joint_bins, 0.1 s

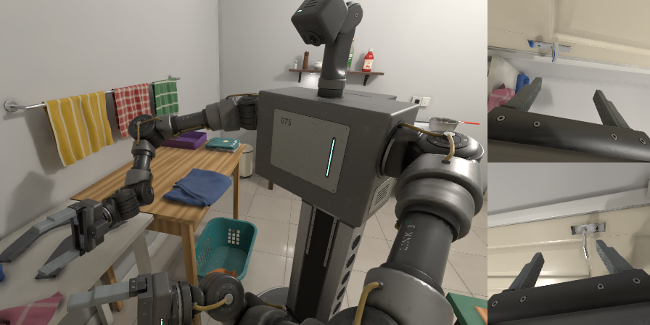R joints 76 45 -119 98 51 -15 -22, 683 -198 351, 84 53 15, 17 2 -99, 90. L joints 74 13 -125 96 82 -51 -52, 656 20 351, 94 -31 16, -17 -2 98, 90. Torso joints 738. Base. Camera 622 323 714, -60 -68 -42, -76 65 2

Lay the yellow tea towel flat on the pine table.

128 128 128 127 128 128 129 209 128 128 128 127 127 128 129 208 128 137 128 115
